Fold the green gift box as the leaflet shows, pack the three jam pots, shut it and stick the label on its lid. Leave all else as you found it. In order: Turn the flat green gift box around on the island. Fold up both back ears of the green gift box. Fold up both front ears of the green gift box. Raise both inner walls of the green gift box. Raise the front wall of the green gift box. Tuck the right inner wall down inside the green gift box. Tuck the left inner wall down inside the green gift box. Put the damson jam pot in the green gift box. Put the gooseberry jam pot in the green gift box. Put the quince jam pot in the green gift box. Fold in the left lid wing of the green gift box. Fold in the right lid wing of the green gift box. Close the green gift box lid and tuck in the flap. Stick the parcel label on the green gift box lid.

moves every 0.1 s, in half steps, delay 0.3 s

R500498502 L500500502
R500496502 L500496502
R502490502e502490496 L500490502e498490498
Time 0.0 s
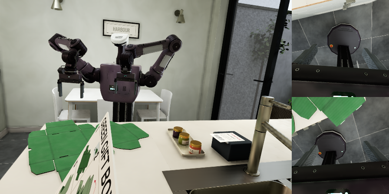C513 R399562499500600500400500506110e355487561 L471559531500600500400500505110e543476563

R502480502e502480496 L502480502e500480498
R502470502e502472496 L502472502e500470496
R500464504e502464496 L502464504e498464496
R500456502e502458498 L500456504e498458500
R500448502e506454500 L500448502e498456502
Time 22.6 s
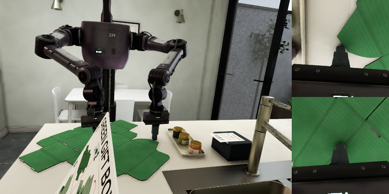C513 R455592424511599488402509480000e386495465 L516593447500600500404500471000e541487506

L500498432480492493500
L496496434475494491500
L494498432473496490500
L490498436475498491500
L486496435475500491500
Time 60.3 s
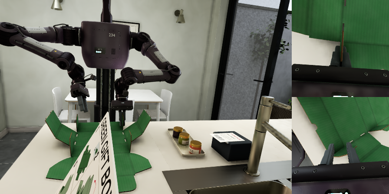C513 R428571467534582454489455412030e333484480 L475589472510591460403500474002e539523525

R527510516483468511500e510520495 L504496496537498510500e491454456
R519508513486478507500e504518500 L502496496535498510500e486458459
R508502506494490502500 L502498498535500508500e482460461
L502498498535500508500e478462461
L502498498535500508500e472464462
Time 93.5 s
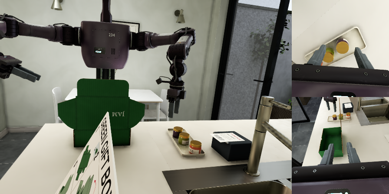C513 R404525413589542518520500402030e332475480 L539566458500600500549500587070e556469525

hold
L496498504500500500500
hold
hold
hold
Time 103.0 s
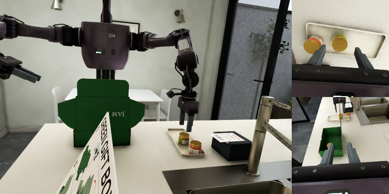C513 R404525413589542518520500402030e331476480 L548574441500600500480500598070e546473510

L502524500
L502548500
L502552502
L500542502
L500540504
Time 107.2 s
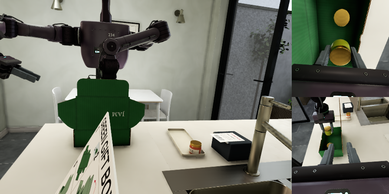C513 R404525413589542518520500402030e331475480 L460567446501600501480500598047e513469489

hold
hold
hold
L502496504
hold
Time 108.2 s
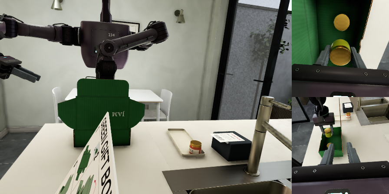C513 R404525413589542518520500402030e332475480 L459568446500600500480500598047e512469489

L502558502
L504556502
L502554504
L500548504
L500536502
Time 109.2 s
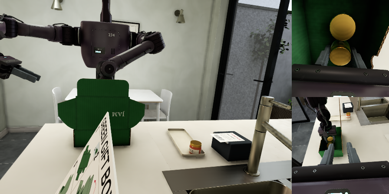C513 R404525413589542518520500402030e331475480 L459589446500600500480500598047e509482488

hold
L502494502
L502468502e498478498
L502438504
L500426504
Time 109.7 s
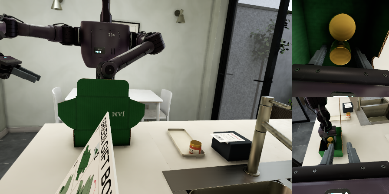C513 R404525413589542518520500402030e332475480 L459589446500600500480500598066e509482488

L502426506
L500426504
L508430506502500500504
L549456515502508492500e519464511
L590484527501516482500
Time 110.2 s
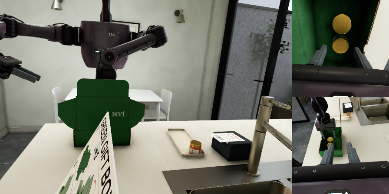C513 R404525413589542519520500402030e332475480 L459576446500600499480501598066e512473488

L610496534501518480500
L614496533501518480500
L612498534501518478500
L612498532501518478500e531478522
L610496524501518480500
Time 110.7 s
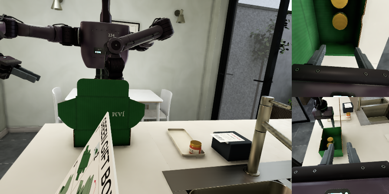C513 R404525413589542518520500402030e332475480 L475564450511599500489501599070e521464493

L611496514501520482500
L612498496501522484500
L609498478499524486500
L600498458500524492500
L591498443500524496500e521514513
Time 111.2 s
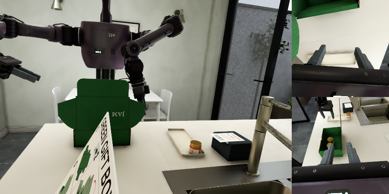C513 R404525413589542518520500402030e332475480 L505564457529596497508501600070e532459501

L586496433498526496500e521528509
L580498429498526498500e518540505
L580500429500526500500e510540499
L580500429500524500500e502544492
L576502430498524500500
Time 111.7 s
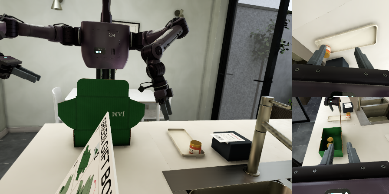C513 R404525413589542518520500402030e332475480 L532564444534593489530500595070e540461507

L570510434498524500500
L549530451498518500500
L527550474498510500500
L510538491
hold
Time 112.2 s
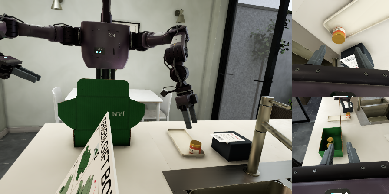C513 R404525413589542518520500402030e331475480 L553565424531593482551500586070e541470505

L496498502
hold
L498504504
L502524506
L504546506
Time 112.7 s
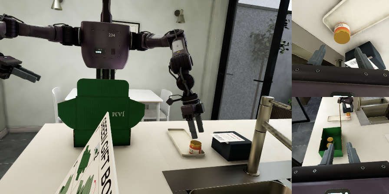C513 R404525413589542518520500402030e331475480 L557572420530593480555500584070e538475502

L504550506
L502544506
L500540506
L498536504
L498520504
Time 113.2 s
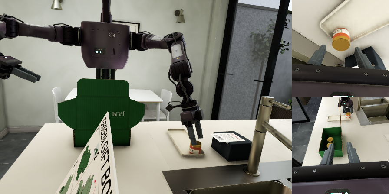C513 R404525413589542518520500402030e331475480 L558580420530593480555500584070e537480501

hold
hold
L500498504500500500460
L500498504500500500460
L500498504500500500460
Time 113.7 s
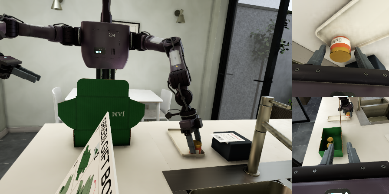C513 R404525413589542518520500402030e331475480 L558588421530593480555501584070e535485500

L500498504500500500460
L500498504500500500460
L500498504500500500490
L500492504500500500490
L500460504500500500490
L500424504
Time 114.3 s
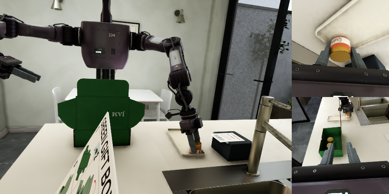C513 R404525413589542518520500402030e331475480 L558588421530593480555500584047e535485500

L500408506
L495410512e508448508
L477420525500494500500e513458511
L458434542500486500500e521474523
L439462560500480500500
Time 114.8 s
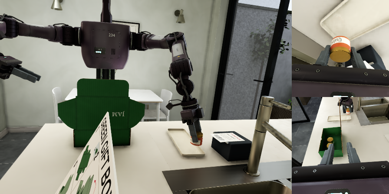C513 R404525413589542519520500402030e331475480 L558575421530593480555500584047e539477503

L428486570502476500500e507488510
L422498577502476500500e500490502
L420500577500476500500e498496498
L418502575500474500500e487492489
L418504573502474500500e473476478
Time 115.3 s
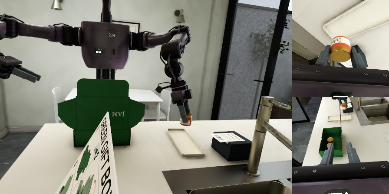C513 R404525413589542519520500402030e331475480 L545561433532593484543500590047e545468509

L414502567502474502500e456464466
L407502557500472502500e444464459
L400502540500472500500e425470448
L397502522502472500500e402470442
L396502500502472500500e397480446
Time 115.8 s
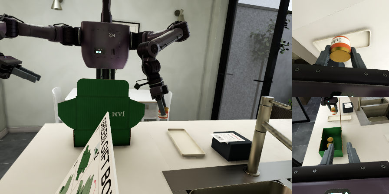C513 R404525413589542519520500402030e332475480 L523561451535593492521501598047e541462507

L397502486500472502500e391490452
L401502478500474502500e396504460
L404504475500476500500e392510468
L417516479498482500500e402524474
L431526484498490500500e423534480
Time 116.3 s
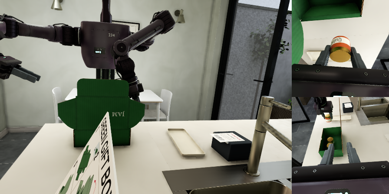C513 R404525413589542518520500402030e332475480 L495562455536593502494500600047e516455493

L461520492
L490506501500498502500
hold
L504498504
hold
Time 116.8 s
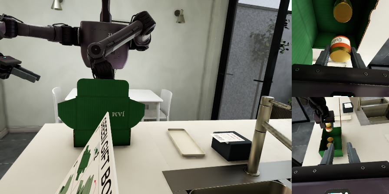C513 R404525413589542518520500402030e331475480 L474567449536593507480500598047e495461487

L500502504
L500524504
L502546502
L504556502
L502556504
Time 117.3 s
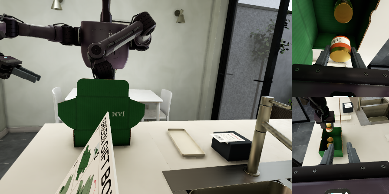C513 R404525413589542518520500402030e332475480 L474567449535593507480500598047e495461487

L502554504
L502548504
L500536504
L502526504498500500519
L502512502
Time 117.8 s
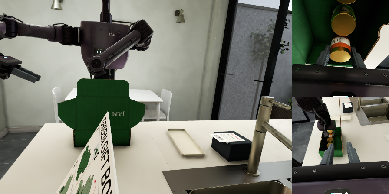C513 R404525413589542518520500402030e332475480 L474582449535593508480500598047e492471485

hold
hold
L502498504
hold
L502494504
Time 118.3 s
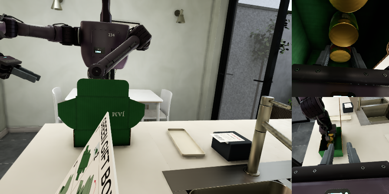C513 R404525413589542518520500402030e331475480 L474588449535593507480500598047e491476485

L502468504
L502438502
L502426502
L500424504
L502424504
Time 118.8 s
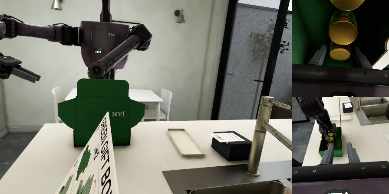C513 R404525413589542518520500402030e332475480 L474585449535593507480500598066e492474485

L506428504500500502500e511448511
L523434509497500522500e570440524
L539436512492500543500
L549436513489500553500
L551436513489500555500
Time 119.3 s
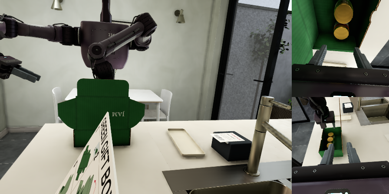C513 R404525413589542518520500402030e332475480 L474567449535594507480501598066e497460487

L548436507489500555500
L548436497489500553464
L552442471492500543500
L557456445494500532500e526508527
L554472423497500520500
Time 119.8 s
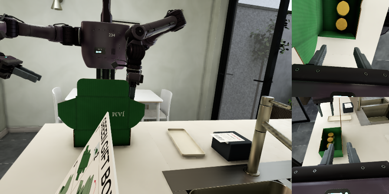C513 R405525413589543519520500402030e332475480 L486548451489599497480500598066e538451508

L547484419498498508500
L527494450
L509496485
hold
L500496508498500500500
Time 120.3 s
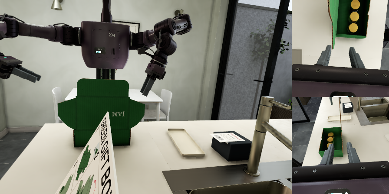C513 R404525413589542518520500402030e332475480 L500537435463593493480500598036e544454514

hold
hold
hold
hold
hold
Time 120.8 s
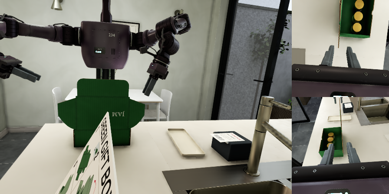C513 R404525413589542518520500402030e331475480 L501537433463593492480500598030e544454513

hold
hold
hold
L502500504
hold
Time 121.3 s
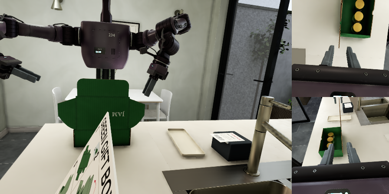C513 R404525413589542518520500402030e331475480 L501537433463593492480500598030e544454513

hold
hold
R541498514 L494514504
R579498521 L486530503
R594500525 L486536501
R593498523 L488534499
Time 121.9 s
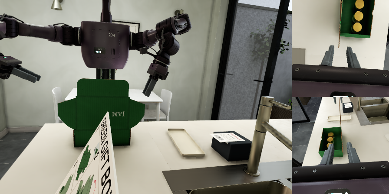C513 R404525413589542519520500402030e332475480 L502537433463593492480500598030e544454513

R585502521 L488532501
R573508520 L488530501
R563514518 L492518502
R555516515
R553518515
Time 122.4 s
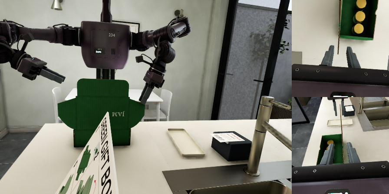C513 R427525418589543519520500402030e333482479 L498546433463593492480500598030e543458510

R549516513
R531510510
R510502505
hold
R498498504500502500470 L498498502500500500470
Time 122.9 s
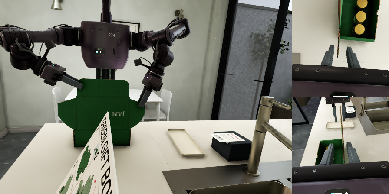C513 R443530421589542519521500402030e339487476 L497549433463593492480500598030e543460509

hold
L500500504
hold
hold
hold
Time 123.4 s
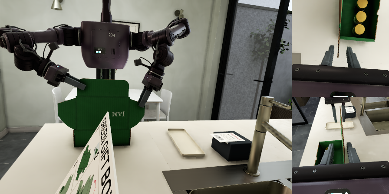C513 R444531422589542518520500402030e339488476 L497548432463593492480500598030e543459509

hold
hold
R500498504498500498500
R498500508484500497500
R497500512470500494500
